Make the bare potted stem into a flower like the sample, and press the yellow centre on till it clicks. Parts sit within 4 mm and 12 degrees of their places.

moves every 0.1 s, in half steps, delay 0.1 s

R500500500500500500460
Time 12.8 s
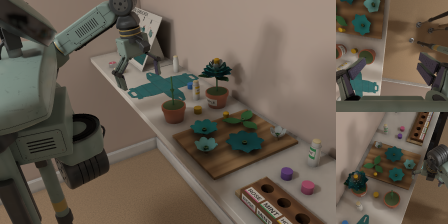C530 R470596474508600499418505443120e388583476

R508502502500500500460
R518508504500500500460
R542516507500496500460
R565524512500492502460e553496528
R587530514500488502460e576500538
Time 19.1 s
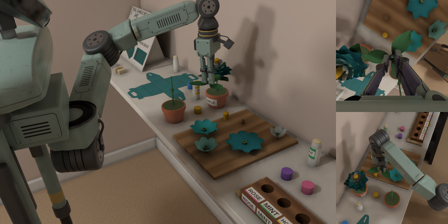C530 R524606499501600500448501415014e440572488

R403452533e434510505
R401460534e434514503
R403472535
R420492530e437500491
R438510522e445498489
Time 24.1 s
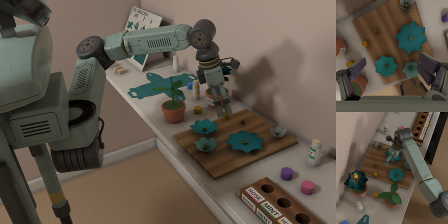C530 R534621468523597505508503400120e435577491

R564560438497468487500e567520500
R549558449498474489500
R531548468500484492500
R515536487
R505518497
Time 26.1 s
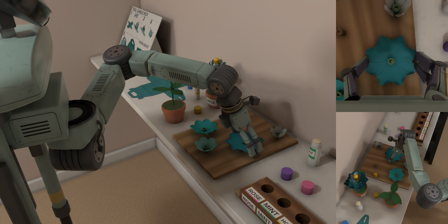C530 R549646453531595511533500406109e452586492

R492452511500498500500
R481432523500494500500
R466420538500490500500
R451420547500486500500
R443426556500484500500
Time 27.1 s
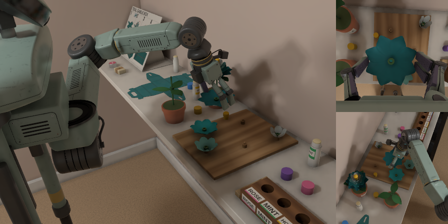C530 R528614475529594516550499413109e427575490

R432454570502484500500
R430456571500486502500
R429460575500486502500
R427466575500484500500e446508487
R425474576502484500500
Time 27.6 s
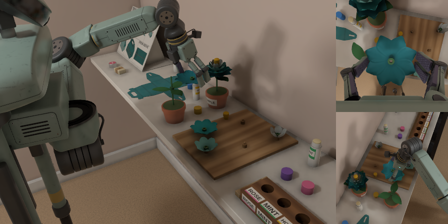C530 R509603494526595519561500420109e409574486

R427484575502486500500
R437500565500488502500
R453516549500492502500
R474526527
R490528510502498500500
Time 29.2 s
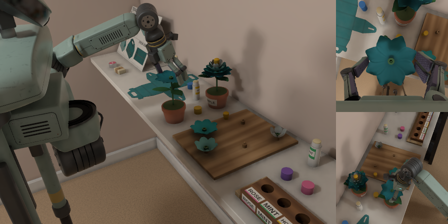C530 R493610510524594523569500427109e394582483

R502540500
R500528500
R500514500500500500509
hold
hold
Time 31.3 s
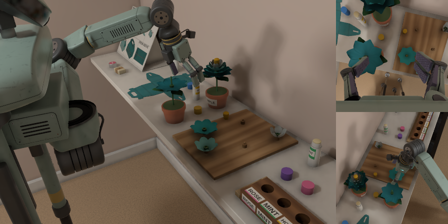C530 R508604490525595520562500421109e406574485

R545582440498514500500
R535598452498514500500
R523602470498512500500
R513594484500510500500
R506570493
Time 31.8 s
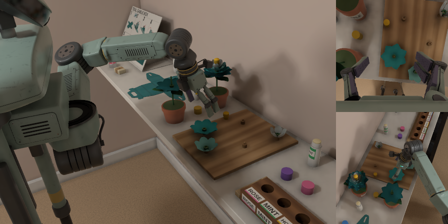C530 R518627478526595516553500415109e415580490

R501542496
R500520498
hold
R500500500
hold
hold
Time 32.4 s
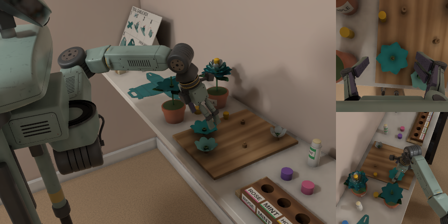C530 R518635477526595516552500414109e415584491

hold
R500510500
R500524500
R500534500
R500538500
R500528500
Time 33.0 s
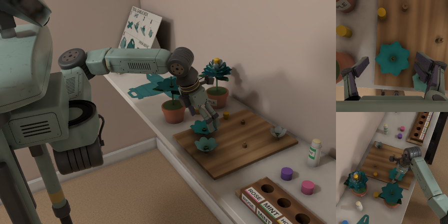C530 R518639477526595516552500414109e415586492

R500518500500500500483e499516504
R500508500
hold
hold
hold
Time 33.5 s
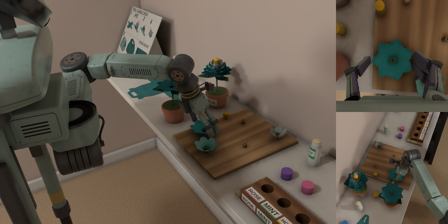C530 R518644477526595516552500414099e415589493

hold
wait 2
R500490500
R500476502500498500500
R500452502500496500500
R497432504500494500500
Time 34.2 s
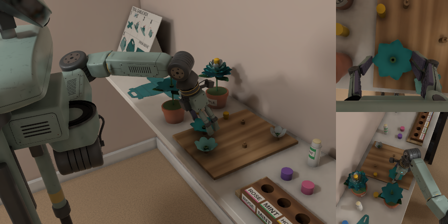C530 R518640477526595516552500415094e415588492

R492410509500490500500
R487404516500486500500
R483402525500484500500
R477404534500482500500
R467410542500482500500
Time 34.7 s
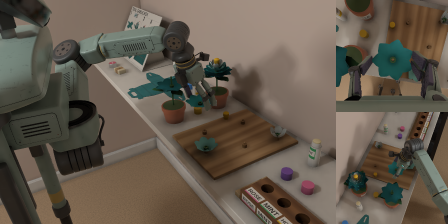C530 R515617481525595519561500421094e414577489

R459416551500484500500
R450430563500484500500
R447446569500484502500e471502492
R441464578500482502500e468516497
R439482579500484500500
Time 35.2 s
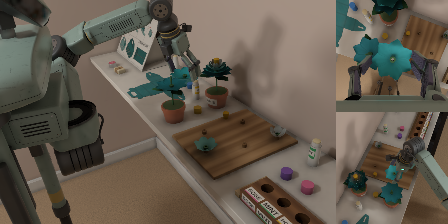C530 R503598496522595522572499431094e406572484

R444506570502486500500
R458522555502490500500
R477530532
R491526512
R498516502
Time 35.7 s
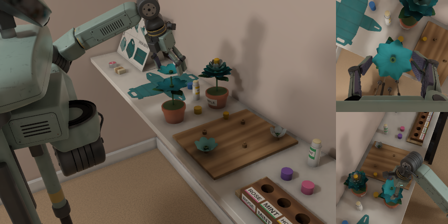C530 R492601510520595524578499438094e398577483

hold
hold
hold
R500502498
R500506498
R500510500
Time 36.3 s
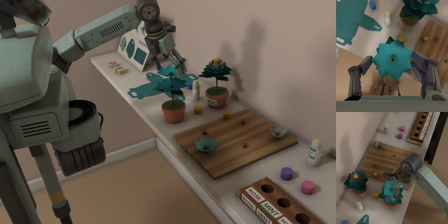C530 R492603510520595524578500438094e397579483

R500516500
R500522500
R500528500500498500500
R500532500
R500532500
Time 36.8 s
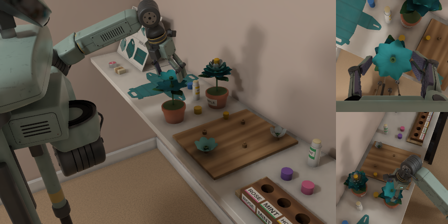C530 R492607510519595524578500438094e396581484

R500522500
R500510500500500500509
hold
hold
hold
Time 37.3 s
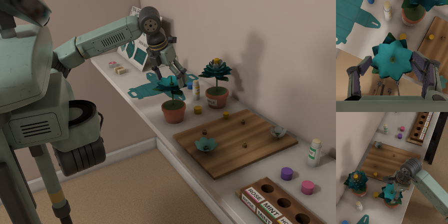C530 R492612510519595524579500438101e395583484

hold
hold
R500488500
R500474498500500500477
R504462491500502500500
R509460477
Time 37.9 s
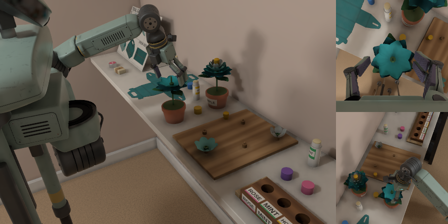C530 R492610510519595524579500438103e396582484

R521470447500504500500
R533488421500506502500
R541506400500508502500
R544520397498508502500
R544530397498508500500
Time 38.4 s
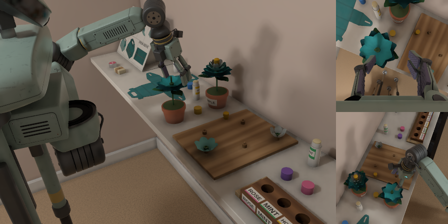C530 R498604495520595524576501435081e401576484

R542536398498508500500
R539542400498508500500
R538546404498508502500e565510522
R538552406498510502500e577530530
R537558410498510500500e577524524
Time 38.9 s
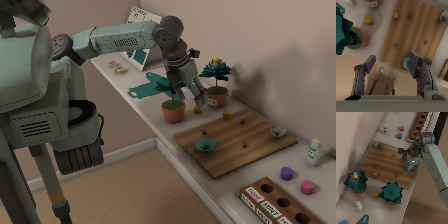C530 R509614468521595522571501430081e413573487

R533564419498508500500
R526562436498506500500
R516552461
R508536481
R501518494
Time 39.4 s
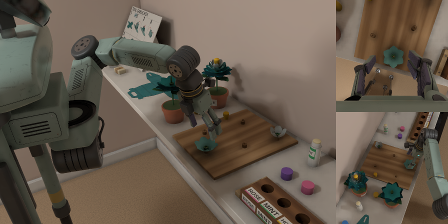C530 R517629450521596520567500426081e430576490

hold
hold
hold
R500512500
R500524500
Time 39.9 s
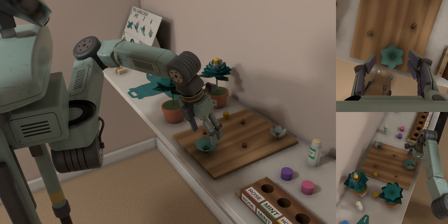C530 R517632449522596519567500426081e430577491

R500534500
R500536500
R500528500
R500516500500500500482
R500508500
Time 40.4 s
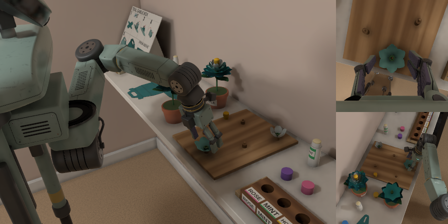C530 R517640449522596519567500426081e431579492

R500504500
R500502500
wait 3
R500502500500500500497
hold
hold
R500488500
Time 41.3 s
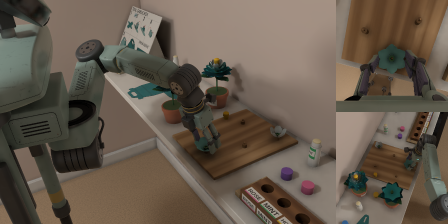C530 R517640449522596519567500426065e431580492

R499472504
R495444515500496500500
R488426530500492500500
R479416553500490500500
R471418570500488500500
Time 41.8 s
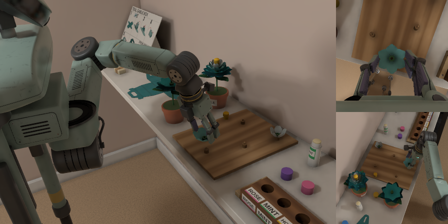C530 R516630452521596520569500427065e427576490

R466420583500486500500
R466430585500486502500e449498489
R464436593502486502500e451502490
R462440596502486500500
R459444600502486500500
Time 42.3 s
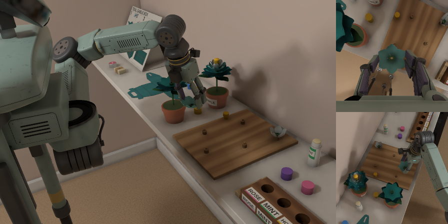C530 R507611473519596522576500435065e413575488

R459448600500486500500
R458456602502486500500
R461464600502486500500
R462478592502488500500
R470494573502492500500
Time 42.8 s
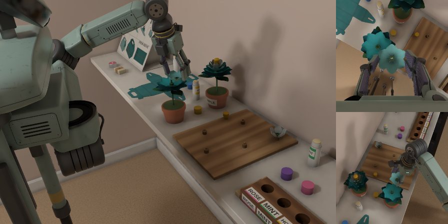C530 R497598499516596524584499445065e404575485

R482508545
R494516521
R499514506
R500508502
hold
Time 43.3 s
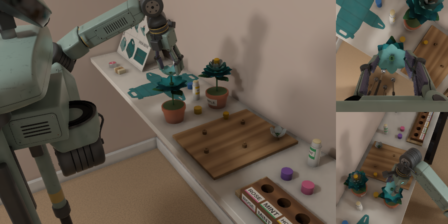C530 R492599509515596525586500448065e401577485

hold
R500502500
R500504500
R500510500
R500516498
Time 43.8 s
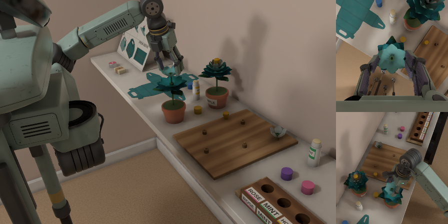C530 R492600510515596525586500448065e401578485

R500526500
R500534500
R500528500
R500514500500500500509
hold
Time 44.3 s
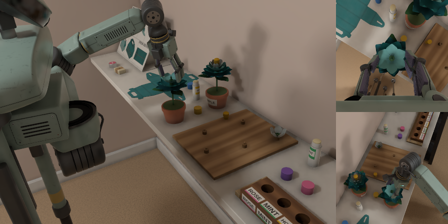C530 R492606509515596525586500448065e399581485

hold
hold
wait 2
R500488500
R502476498500500500491
R509466494
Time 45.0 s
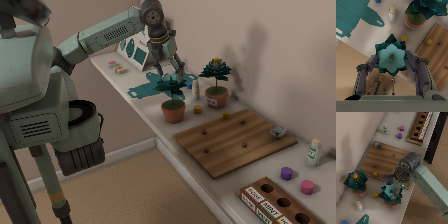C530 R492606510515596525586500448074e399581485

R521464488
R544472474500502500500
R567486461500504500500
R588498449500504500500
R595508446500504500500
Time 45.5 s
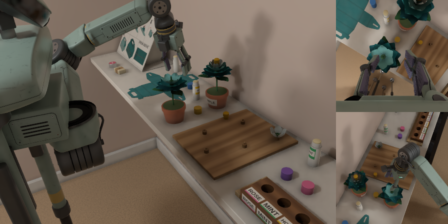C530 R501599505515596525585500447065e408575486

R593516444500504500500
R591520445500504498500e584494509
R593522446500504498500
R595528446500506498500
R593530446
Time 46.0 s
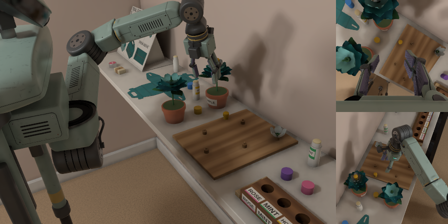C530 R525602490516596524583500444065e430571488

R591532445500504498500
R591534445500506498500
R593536448500506498500
R591538447500506498500
R588542449
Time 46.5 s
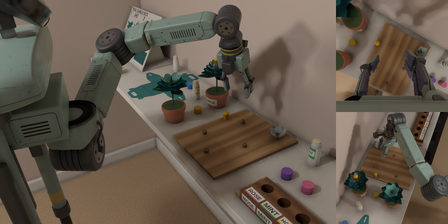C530 R549611476517596524581500441065e453571486

R586546451500504498500
R581550454500506498500
R575556456
R560556466500504498500
R539546480
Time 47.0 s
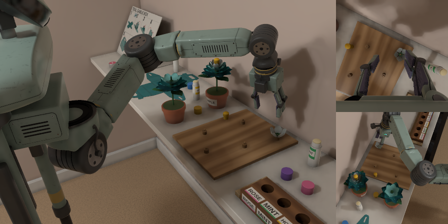C530 R571623464518595524578500438065e475576479

R519532490
R504516499
hold
hold
R500500500
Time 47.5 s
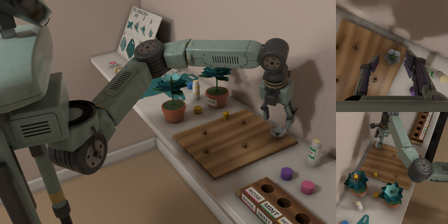C530 R576631461519595524578500437065e480580478

R500502500
R500512500
R500522500
R500532500
R500536500
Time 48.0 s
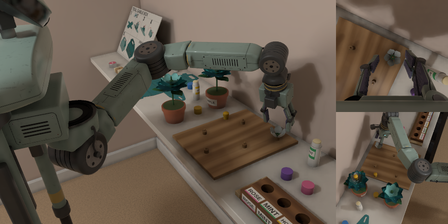C530 R576634461520595524577500437065e480581478

R500530500
R500518500500500500482
R500508500
R500504500
hold
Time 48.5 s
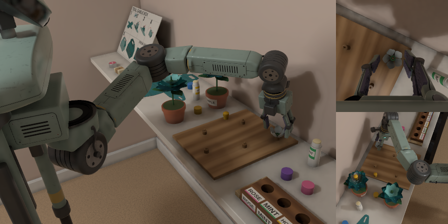C530 R576639461519595524578500437061e480583479

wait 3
R500500500500500500497
hold
hold
R500488500
R498474502
R484452509500498500500
R470436518500496500500
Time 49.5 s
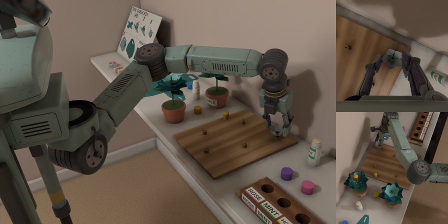C530 R576637461519595524578500437049e480582479

R449430530500494500500e452472516
R433430539500494500500
R421438545500492502500
R416442548500492502500
R416450550500492502500
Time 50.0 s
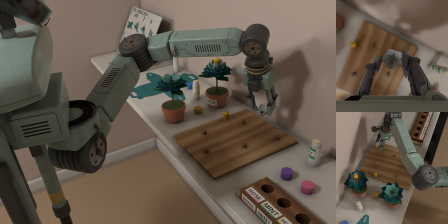C530 R562620469519595525581500441049e466575483

R414454551500492500500
R411456553500492500500
R410458551500492502500
R412462551500492502500
R407464554500492502500e417502507
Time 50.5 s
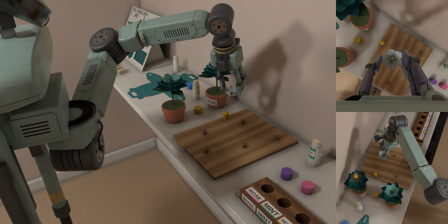C530 R540608482517595526584499446049e444570487

R407466554500492502500e421514508
R409470555500492502500e423516504
R407472556500492502500
R407474554500492500500
R405478554500492500500
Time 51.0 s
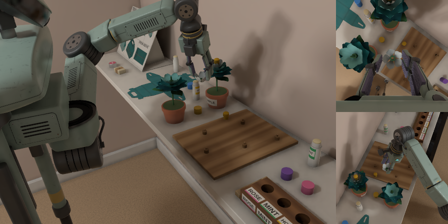C530 R516599496515595527588500452049e422572488

R409484553500492502500
R418492548500494502500
R435502539500496502500
R458512524
R481518510
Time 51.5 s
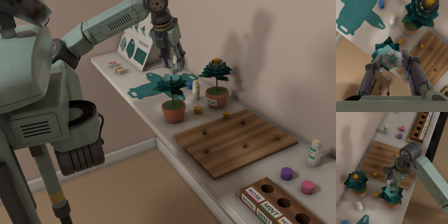C530 R494596508514595527590499457049e404575485

R495514503
hold
hold
hold
R502502500
R502506502
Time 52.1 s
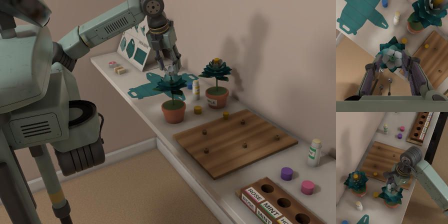C530 R492598509513595527590500457049e402577485

R502512502
R500516500
R500518498
R500518500
R500512500
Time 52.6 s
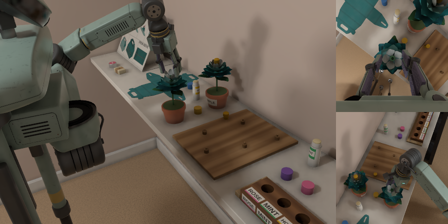C530 R492602509513595527590500457049e401578485

R500506500500500500509
R500502500
hold
hold
hold
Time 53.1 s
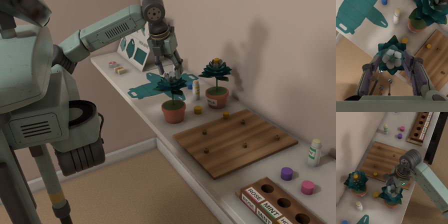C530 R492603510513595527590500457058e401579485

hold
R500490500
R500476500500500500478
R507464497
R517460495500502500500
R545470491500508500500
R570486486500512502500
